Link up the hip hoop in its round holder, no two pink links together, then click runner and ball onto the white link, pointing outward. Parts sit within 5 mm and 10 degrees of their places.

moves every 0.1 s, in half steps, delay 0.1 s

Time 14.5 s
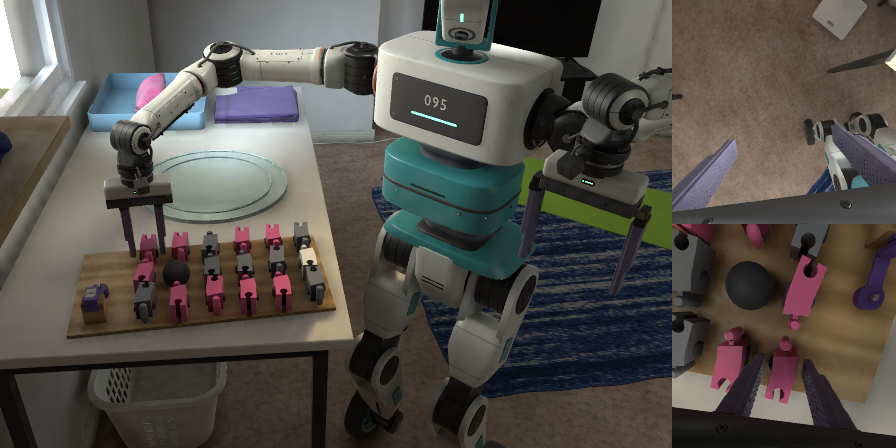C532 R405698535500600499403500476050e442614599 L591639444500600500423500563128e662572469

hold
R500498500500500500460
R500498500500500500460
R499500502500500500460
hold
R500500500
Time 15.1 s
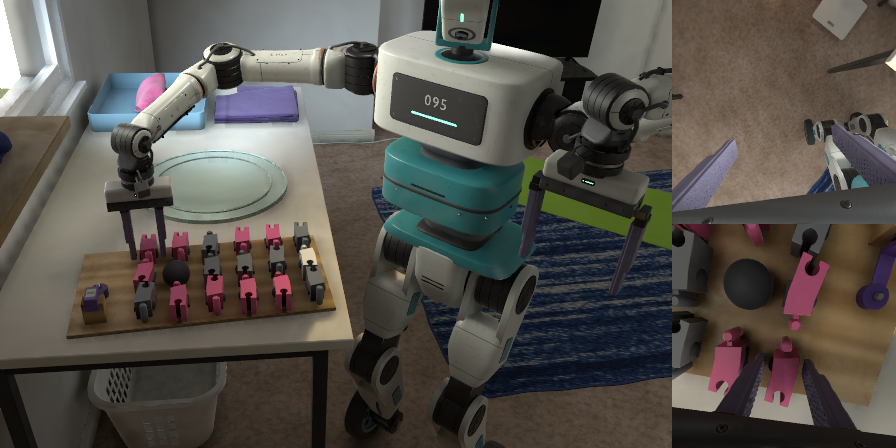C532 R405699535500600500403500476046e442614599 L591639444500600500423500563128e662572469

R500500500500500500462
R500496500
R500478500
R500456500
R500442500
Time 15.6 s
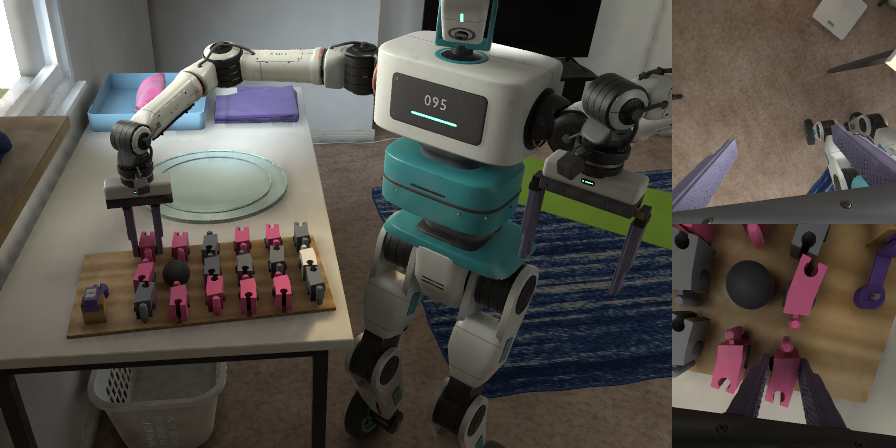C532 R405696535500600499403500476038e442614599 L591639444500600500423500563128e662572469

R498442504
R492450525
R486462553500502500500
R479478576500504500500
R475488590501506498500
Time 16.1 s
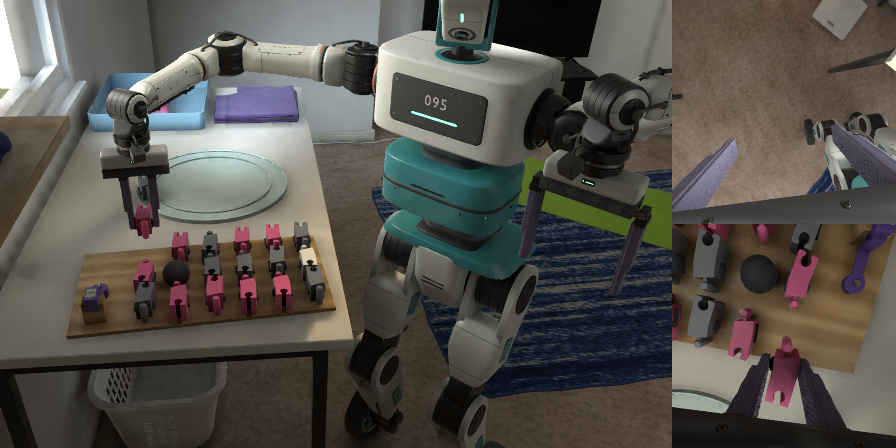C532 R403683543500600499403500477038e443610605 L591639444500600500423500563128e662572469

R475494594
R474498596500504500500
R474500596502504501500
R476502597502504501500
R474502596500506500500
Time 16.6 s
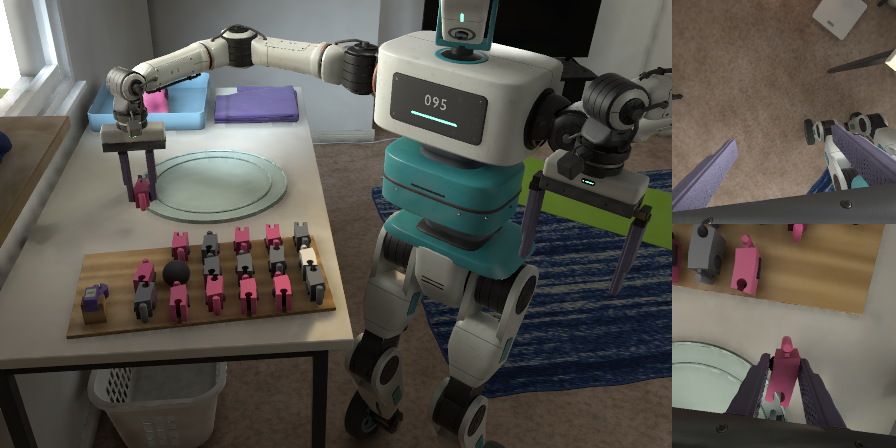C532 R396682569500600499402500481038e448610622 L591639444500600500423500563128e662572469

R474502596500506500500
R474500596502504501500
R474500596502504501500
R475500594500504500500
R475504594500504500500
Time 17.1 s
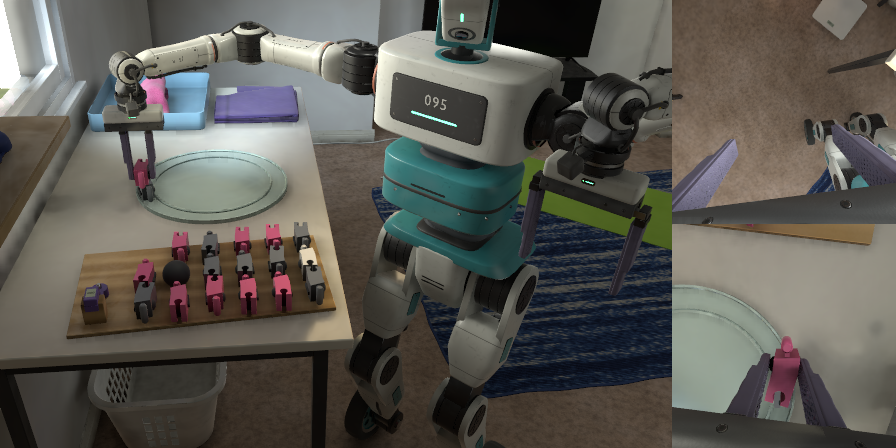C532 R389682596500600499401500485038e454611632 L591639444500600500423500563128e662572469

R474510596502504501500
R474518592502504501500
R479522576502504501500
R484522557502504501500
R490512531
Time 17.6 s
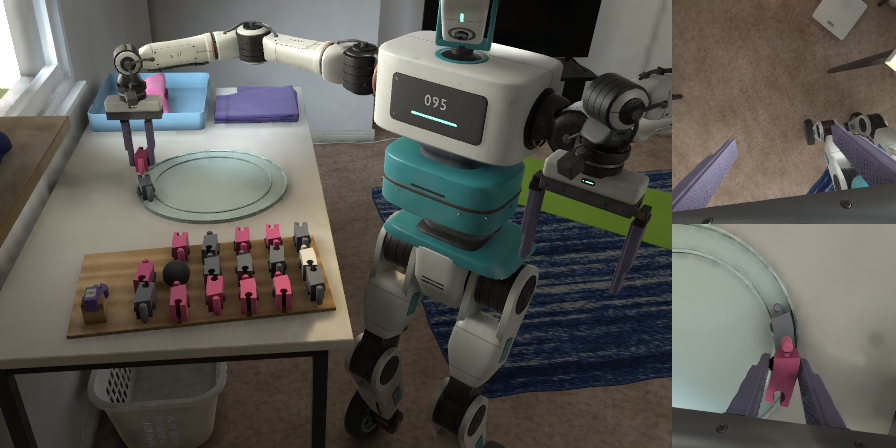C532 R383687619501600499401500489038e456611635 L591639444500600500423500563128e662572469

hold
hold
hold
R503504499500498500500
R504508500500496500500
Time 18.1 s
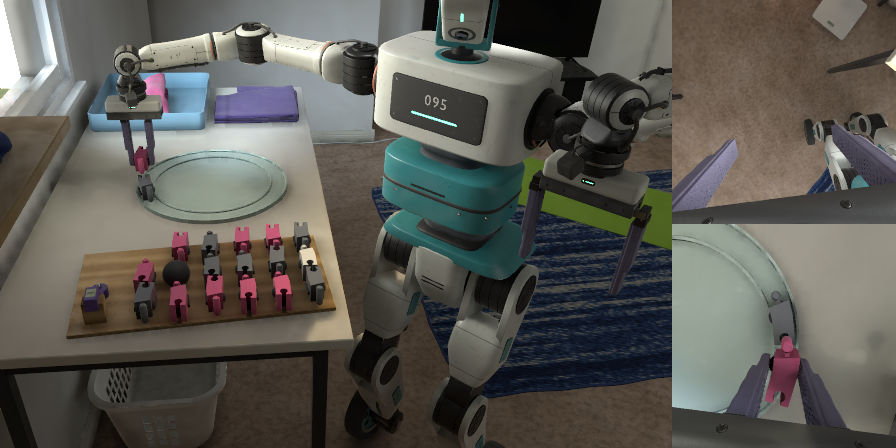C532 R382688622500600500401500489038e455612635 L591639444500600500423500563128e662572469

R503516499
R500524500
R500536500
R500544500
R500542500
